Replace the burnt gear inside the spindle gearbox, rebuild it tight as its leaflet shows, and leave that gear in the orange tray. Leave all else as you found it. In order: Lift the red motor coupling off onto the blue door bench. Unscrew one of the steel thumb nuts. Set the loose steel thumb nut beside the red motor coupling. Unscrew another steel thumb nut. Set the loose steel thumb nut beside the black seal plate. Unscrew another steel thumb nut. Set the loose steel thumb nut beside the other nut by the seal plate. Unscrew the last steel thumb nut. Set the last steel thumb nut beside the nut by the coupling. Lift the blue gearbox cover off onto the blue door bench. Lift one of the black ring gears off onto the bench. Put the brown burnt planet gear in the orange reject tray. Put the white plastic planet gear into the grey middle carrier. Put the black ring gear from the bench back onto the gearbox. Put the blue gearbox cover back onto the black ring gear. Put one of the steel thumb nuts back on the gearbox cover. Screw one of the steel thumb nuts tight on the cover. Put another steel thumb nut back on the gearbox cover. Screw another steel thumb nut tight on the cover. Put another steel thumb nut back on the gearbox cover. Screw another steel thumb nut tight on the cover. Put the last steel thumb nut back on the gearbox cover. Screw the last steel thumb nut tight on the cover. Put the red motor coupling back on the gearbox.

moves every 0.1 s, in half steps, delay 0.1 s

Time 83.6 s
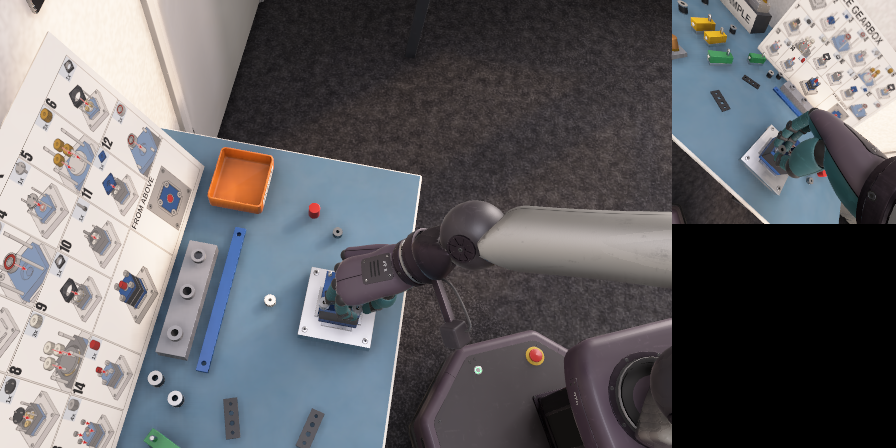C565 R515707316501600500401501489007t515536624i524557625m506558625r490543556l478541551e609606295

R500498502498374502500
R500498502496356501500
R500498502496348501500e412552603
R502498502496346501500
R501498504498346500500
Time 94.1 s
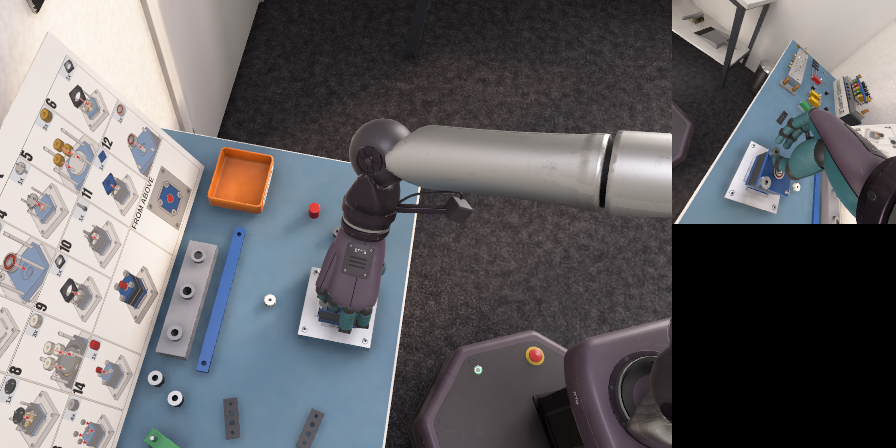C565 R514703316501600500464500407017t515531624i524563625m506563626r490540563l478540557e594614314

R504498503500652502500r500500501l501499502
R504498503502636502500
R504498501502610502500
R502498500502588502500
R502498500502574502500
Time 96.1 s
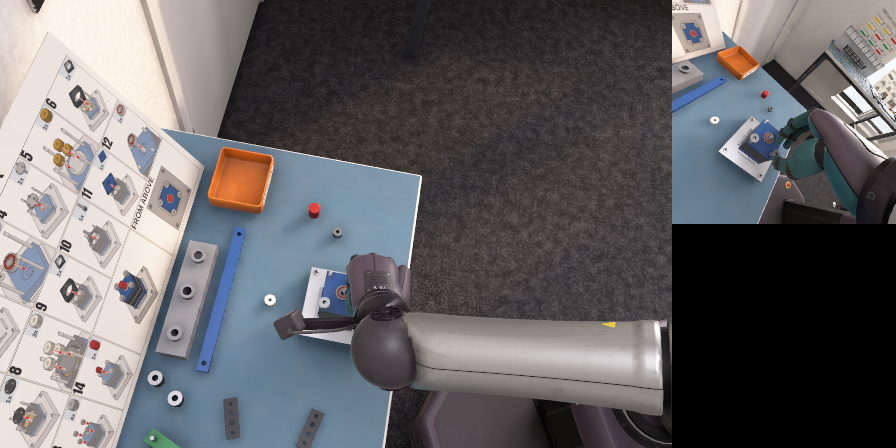C565 R514702317499600500517500599017t515531624i524563625m506563626r490540566l479539559e591612273

R503504496498656498500
R500504498496654497500
R500514498496636499500
R500526500496608499500
R502526500496570499500
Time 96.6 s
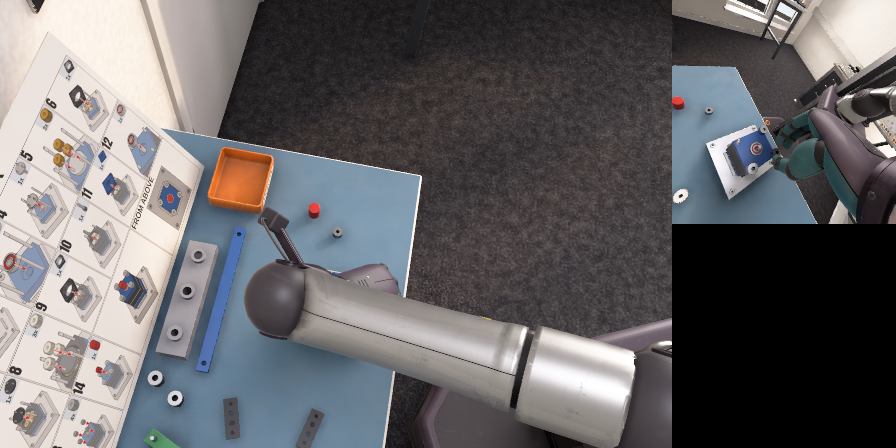C565 R514703316499600501595500531017t515531624i524563625m506563626r490540566l479539559e567626271

R502518500496538499500
hold
hold
hold
hold
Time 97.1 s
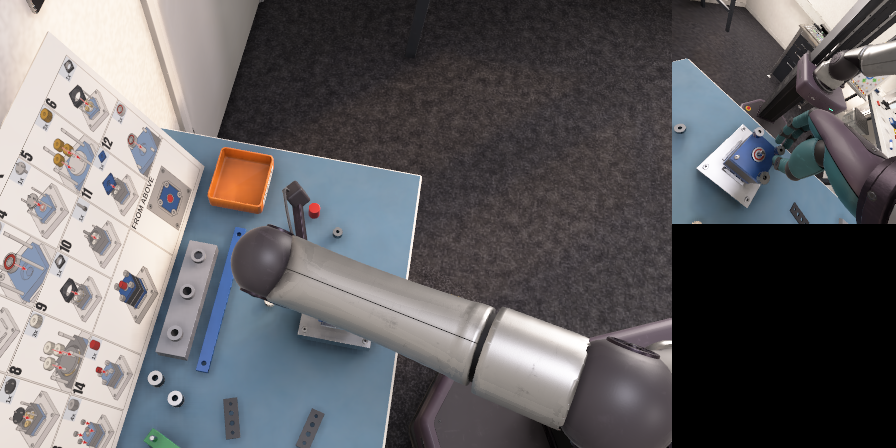C565 R514706316500600500600500500017t515531624i524563625m506563626r490540566l479539559e561630274

Rt500505500i500495500m500495500
R502498500498492502500
R502500500498450502500i500495500m500494500
R502500500500404502500t500499500i500494500m500494500
R502500498500366500500t500499500i500494500m500499500e576444468
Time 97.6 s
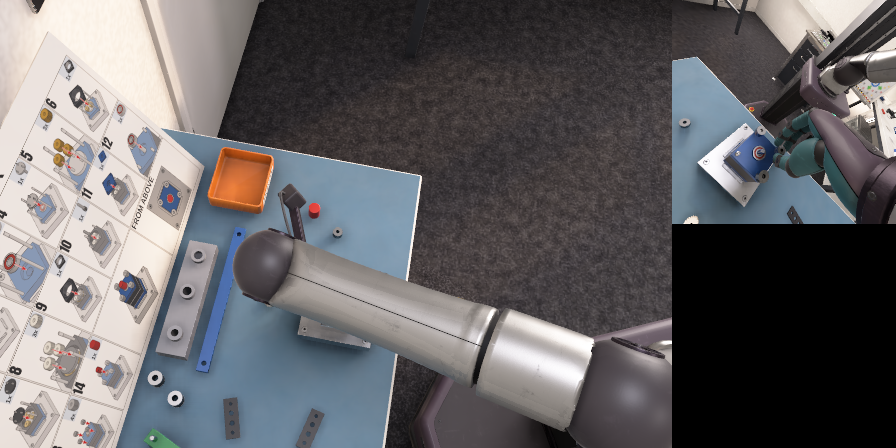C565 R514706316499600499599501514009t515534625i524558626m506558626r490540566l479539559e562630273

R502498500502350500500t500502499i499499499m500499499
R500498500502344500500t500509498i499498498m500498498r500500499l500500499
R500498498502344500500t500512497i499498498m500496498r500500497l500500497
R502498498502342502500t500511497l501500497
R502498500502342502500i499496499r500500497
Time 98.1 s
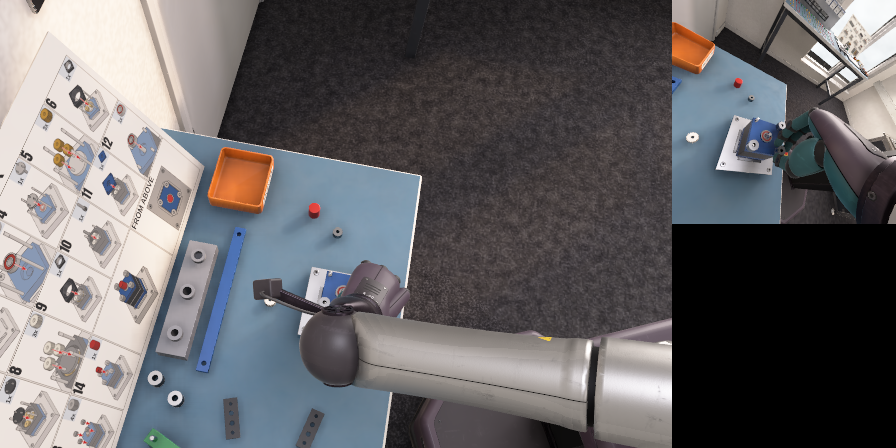C565 R514706316500600499538501593007t516534624i524557625m506557625r490540564l479539557e581617269

R502498500502342502500t500509497r500500497l501501497
R502500498502348502500
R502498500502370502500r500500497
R504498501502396502500r500500497l500500498
R504498501500414502500
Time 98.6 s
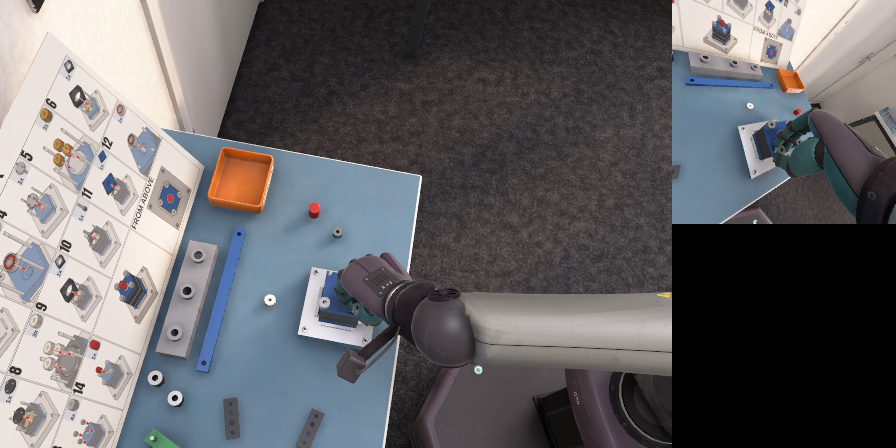C565 R514706316501600499439501579007t516535624i524557625m506557625r490540560l479540554e605606280

R502500500500424502500
R502498500500430502500t500508498r500501498l500501499
R502498502500436502500e516498534
R502498502500440502500
R502500502500440502500r499501499l500501499
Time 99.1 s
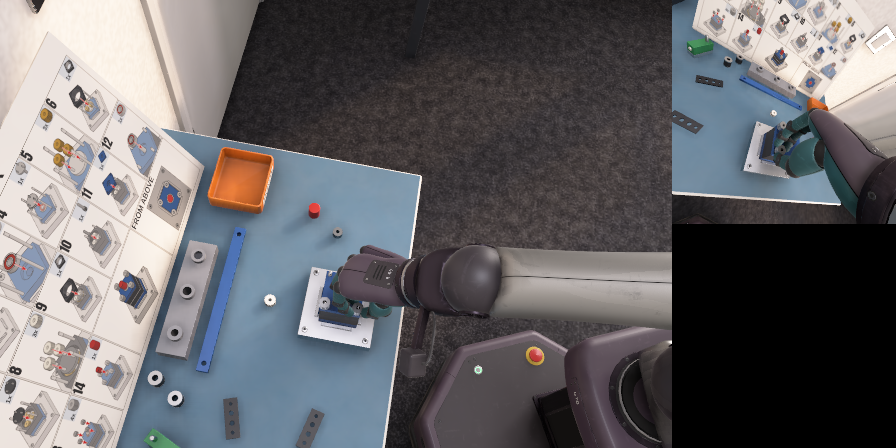C565 R515706316501600499408501539007t515535624i524557626m506557626r491541557l479541552e611605287

R502498502500438502500e500502539
R502500502500434502500
R502498502500426502500r500502499
R502498502500418502500
R500498502499410504500
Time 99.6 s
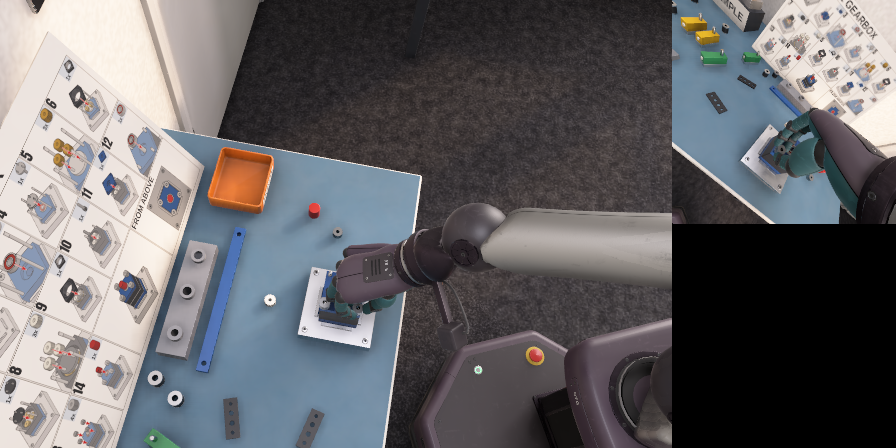C565 R515706316501600500400501494007t516535624i524557626m506557626r490542556l478541551e611606294

R500498500500392502500e457520581
R500498500500370502500
R500498502498354502500
R502498502498346502500
R502500502498344502500
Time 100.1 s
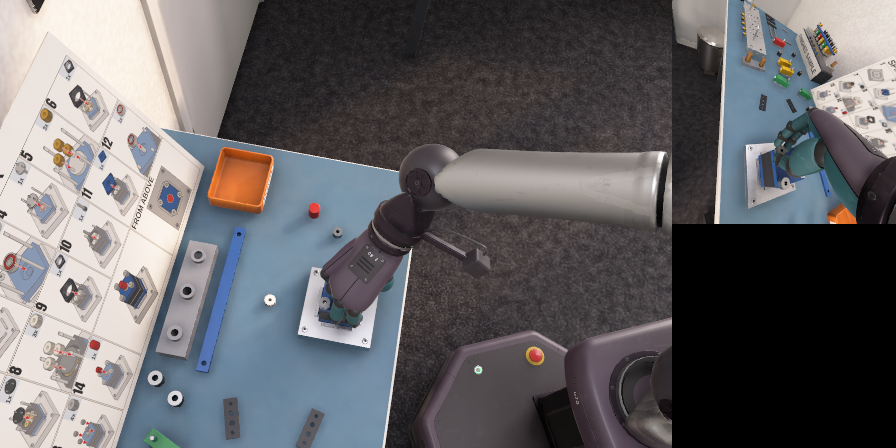C565 R514706316500600500438500421007t515535624i524557625m506557626r490543556l478541551e602610310

R502500502500344500500
R502502502500344500500
R500502502500344498500
R500502502502344498500
R500500500502350498500
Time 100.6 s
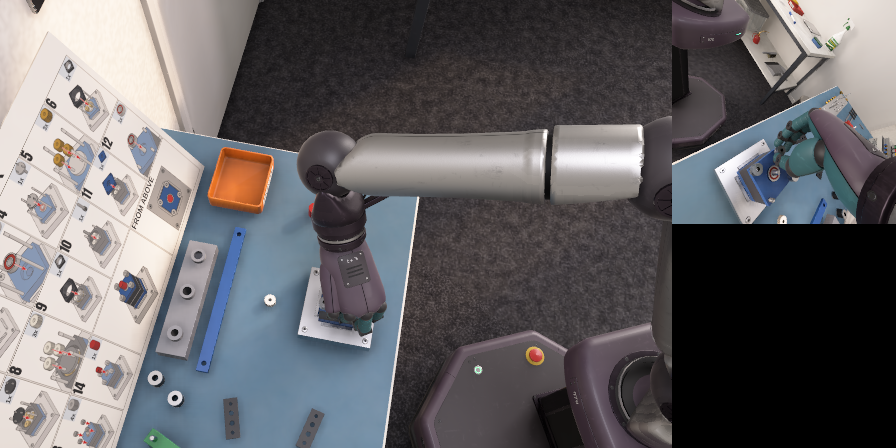C565 R514706316499600499543499410007t515535624i524557625m506557626r490543556l478541551e583623325

R500496500502388498500
R500492500502436498500
hold
Rt500506498i499497499m500497499
R502498498r500500501l500500501
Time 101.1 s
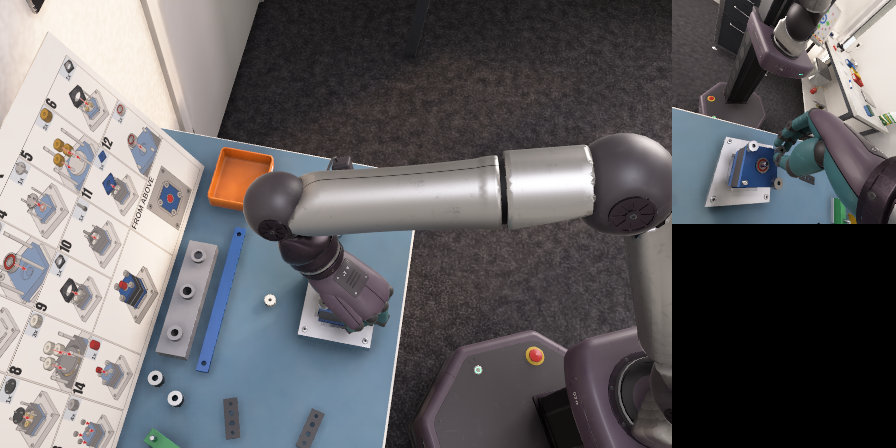C565 R514705317500600499586500450007t515535624i524557625m506557626r490543556l478541551e573629324

Rr500499502
Rl501499502
hold
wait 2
R502498498
hold
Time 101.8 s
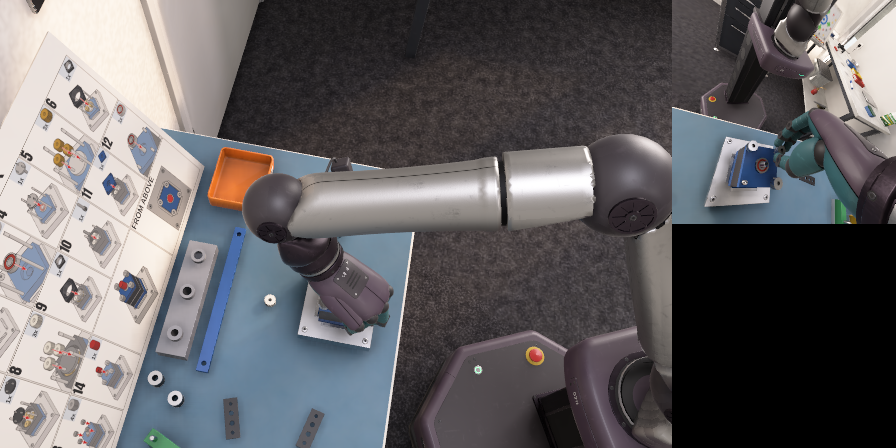C565 R514705317500600499587500450007t515535624i524557625m506558626r490542558l479541553e572629324

hold
R502492498
R502484498500504500500
R502476492500532500500
R499474484500566500500
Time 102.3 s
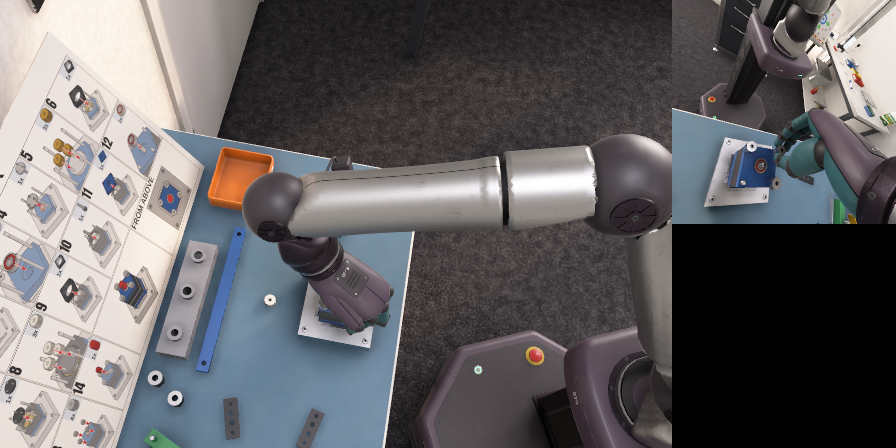C565 R514704316500600499586500449007t515535624i524557625m506558626r490542558l479541553e573629324

R499480475500598500500
R498488471500616500500
R498494469498624500500t502507498m500496498
R498496469498628500500t502508498i499496499m500495498l500501499
R498498469498630500500r500501499
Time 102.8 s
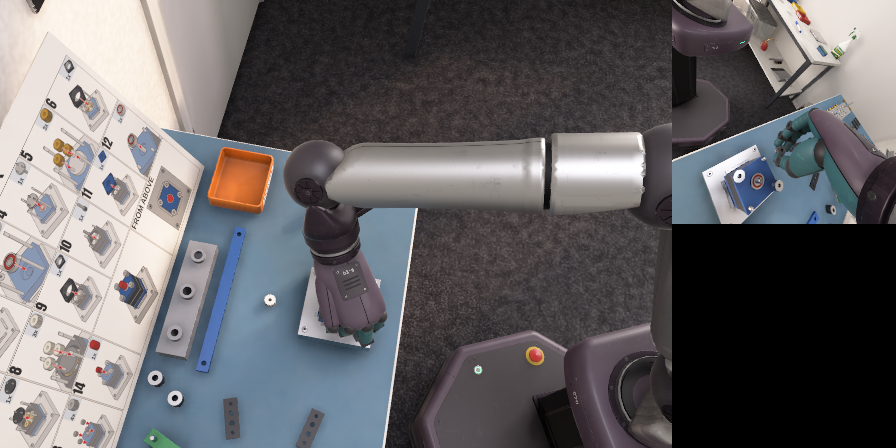C565 R513701311500600500532500405007t515535624i524557625m506557626r490542558l479541553e582623323

R496498469498630500500r500501498
R498498469500630500500i499496498l500500499
R498498469500630500500
R498498469500630502500
R498498471500628502500
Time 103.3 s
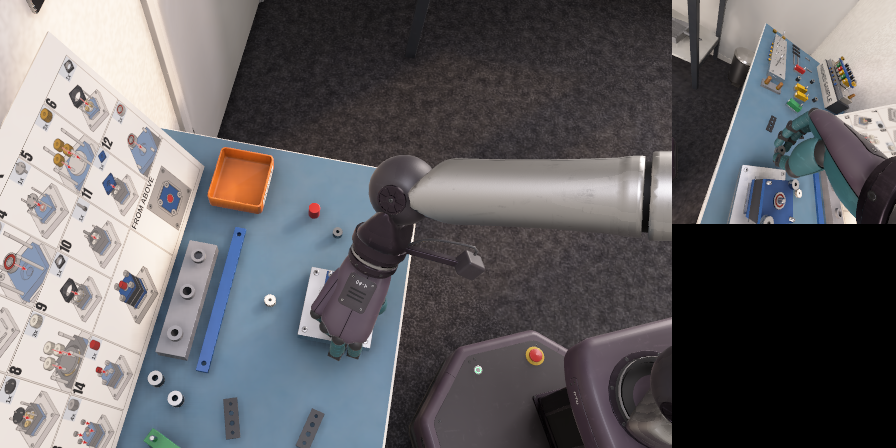C565 R512701304501600500444500417007t516535624i524557625m506557626r490543556l478541551e598611311

R499498473500618502500
R501498476502604502500
R500498478502592500500
R500498482502580500500
R497498483500570502500e522496462
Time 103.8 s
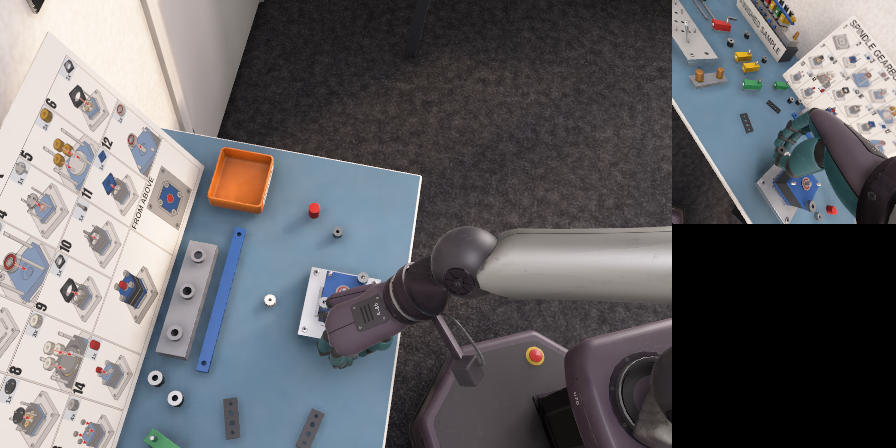C565 R512701299501600499402501480007t516535624i524557625m506557626r490543556l478541551e612605294

R497498483500562502500e514498468
R497498483500560502500t500508498m500496498e509500473
R497500483500562502500e502500480
R497504485500562502500t500507498i500497499e493500482
R496506487502564500500t500506498m500497498r500500501l500500501e483502480
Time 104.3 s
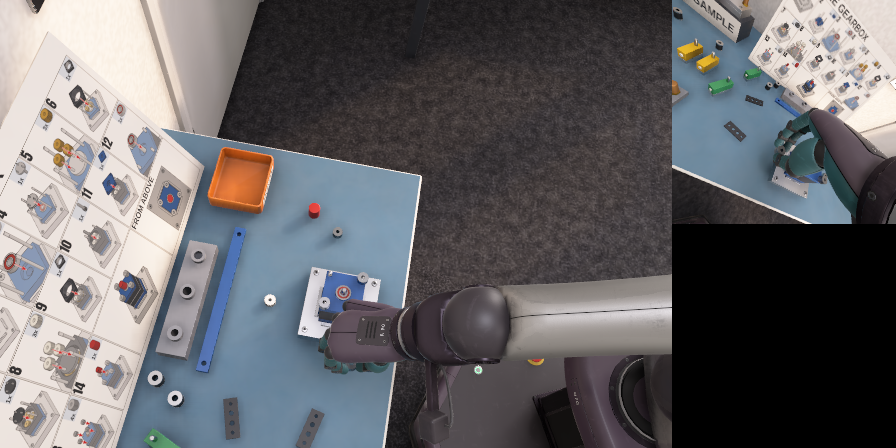C565 R512701296501600499403501524007t515535624i524557625m506557626r490543556l478541551e615605288

R496508487502564500500t500507498m500496498e476504477
R497528485502566500500t500508497i499497499e457506469
R497560485502568502500r499500500l501500500
R498592487502554502500t501507498
R499610494t501505499m500497499
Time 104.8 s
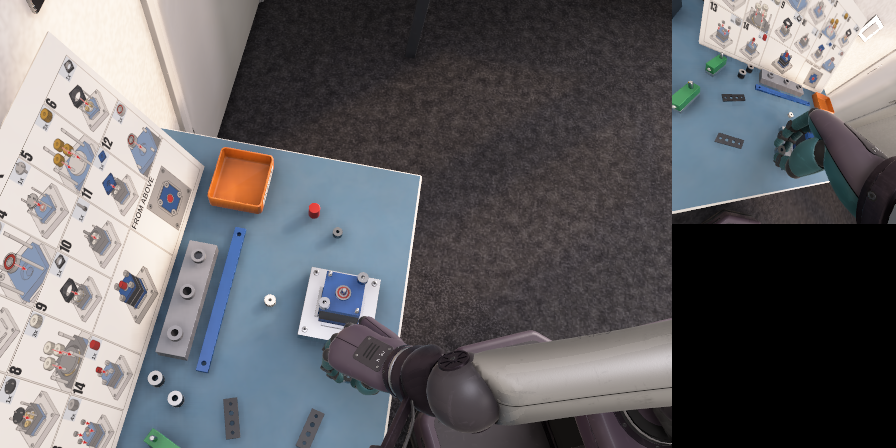C565 R511708292500600499424501564007t515535624i524557625m506557625r490543557l478541552e609606283

R500606498500514500500r500500501
R502592500i499498500l500500501
R502564500t501507498m500496498
R504542501
hold
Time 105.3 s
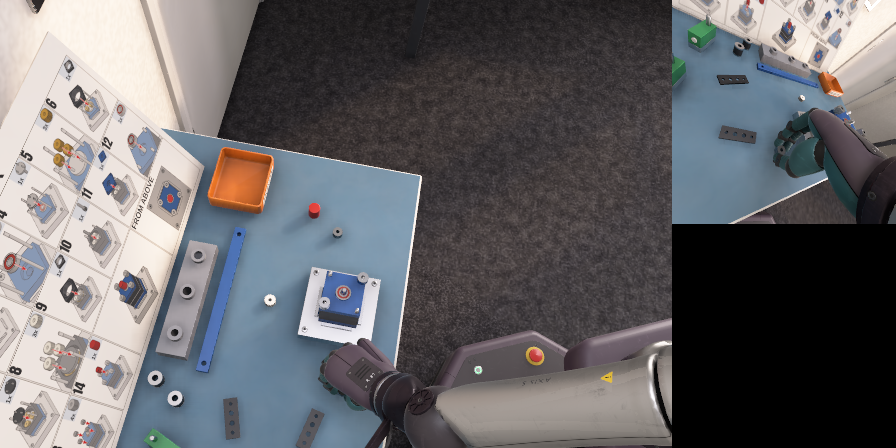C565 R510727292500600499430500571008t515535624i524557626m506557626r490542558l478541553e593610274

R502510502t500505499m500497499
Rt500502499i500499499m500499499
Rt500499500i500501500m500501500
Rt500498500i500503500m500503500
R502498500t500496500i500505500m500504500
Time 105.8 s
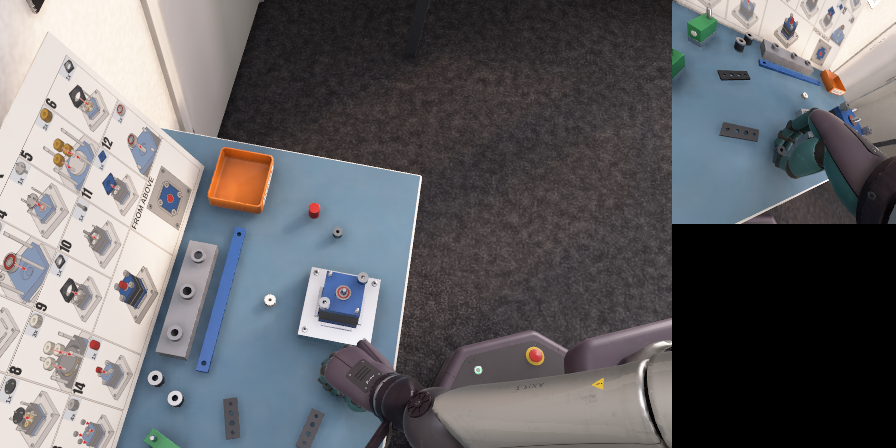C565 R511729292500600499430500571010t515534624i524558626m507558625r490543558l478541553e591611273

hold
Rt500499500i500504500m500503500r500499501l500499501
Ri500502500r500498504l500499504
Rr500499504l500500503
Ri500499500r500500504l500500503
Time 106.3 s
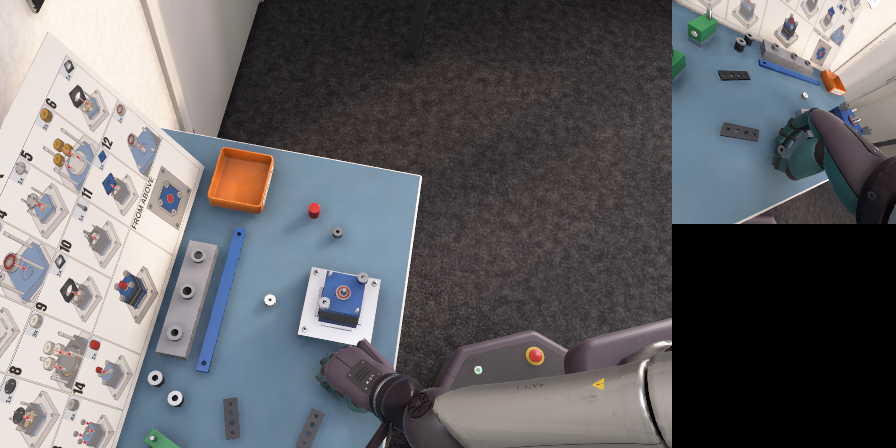C565 R511729292500600499430500571017t515531624i524564626m507563625r490541561l478540555e591611273

Rr500500503
Rl500500502
Rr500500502
Rr500500502l501500501
hold
Rr500499501
Rl500499501
hold
R501498504
Rl501499501
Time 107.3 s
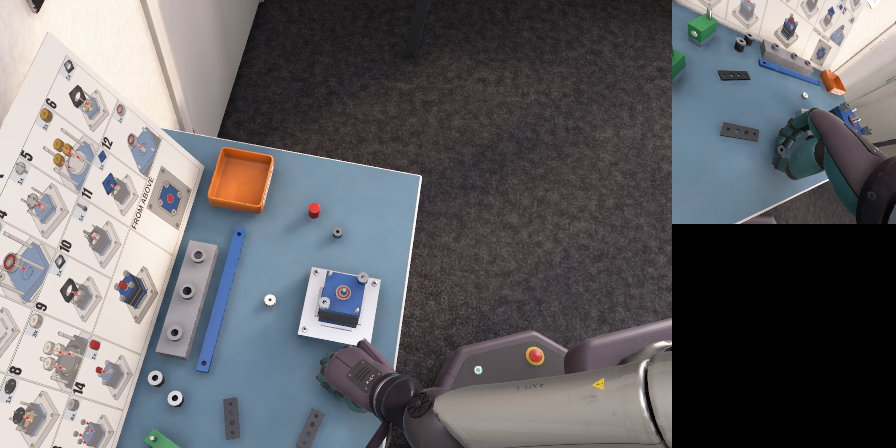C565 R511729292500600499430500571017t515531624i524563626m507563626r490540566l478540559e591611273

hold
hold
R502482500
R502460500
R502428502
R501402504500504500500
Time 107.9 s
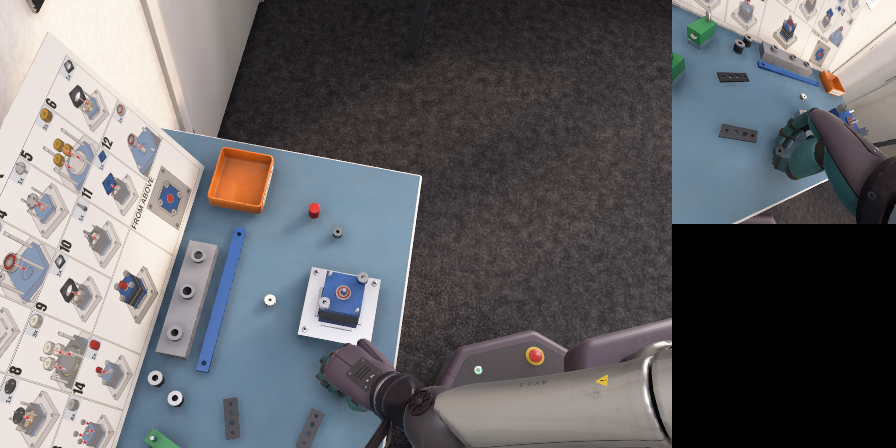C565 R510726292500600499430500571017t515531624i524563626m507563626r490540566l479539560e593611274

R500382508500514500500
R497378514500532500500
R495404526500564500500
R491438537498594498500
R487470546498616498500
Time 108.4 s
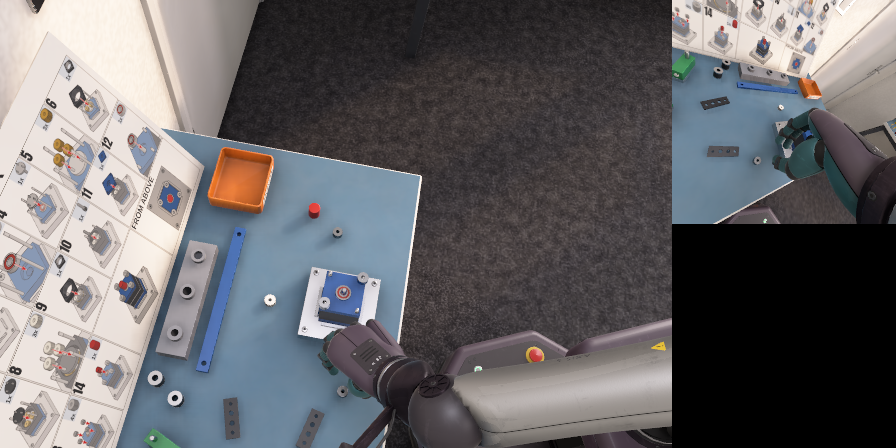C565 R510705294499600499442500582017t515531624i524563626m507563626r490540566l479539560e604607279

R486490550500626498500
R486498552500630498500
R488500553502632498500e378558476
R488500553500630498500
R488502553500630498500
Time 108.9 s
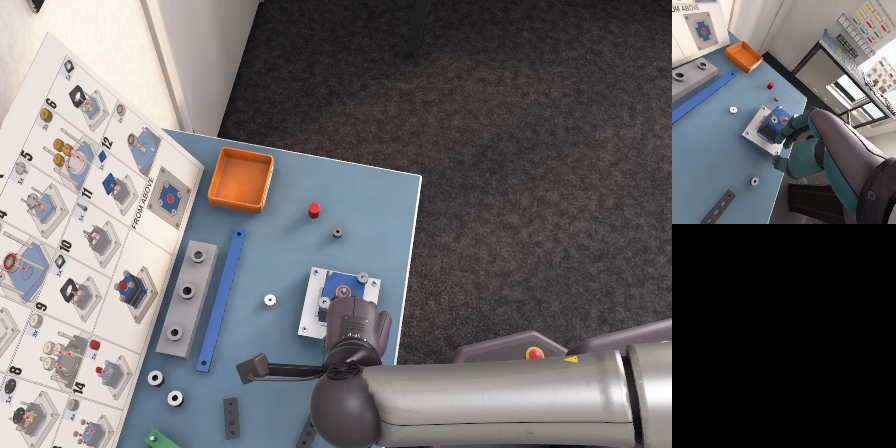C565 R507701304499600499525501597017t515531624i524563626m507563626r490540566l479539560e584614272

R487502555500630498500
R486502552500630498500
R485502554500630498500
R486502552498622500500
R492502539498588500500
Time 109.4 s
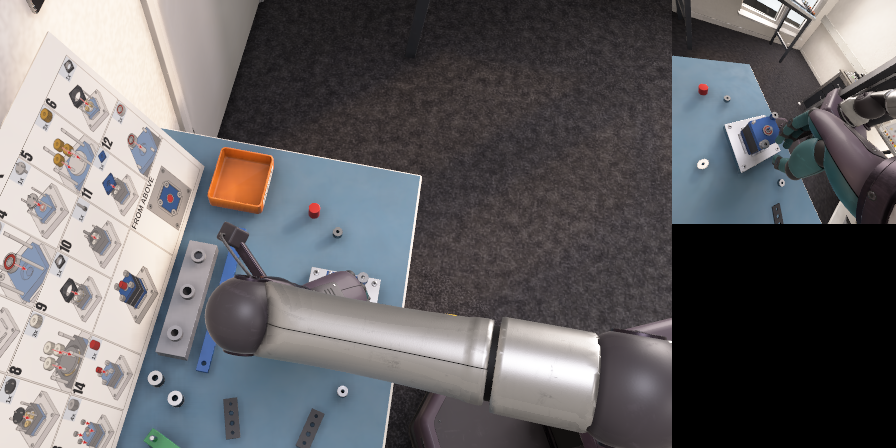C565 R504701314500600500592500538017t515531624i524563626m507563626r490540566l479539560e562629276

R498500522
R500500508500518500500
hold
R502500500
hold
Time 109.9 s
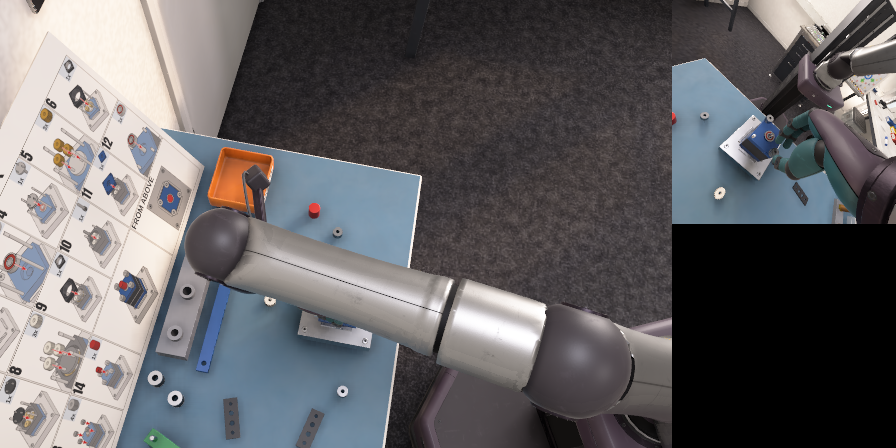C565 R502701318500600499600500501017t515531624i524563626m507563626r490540566l479539560e555635283

hold
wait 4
R502512500
R502524500
R502530500
R502524500
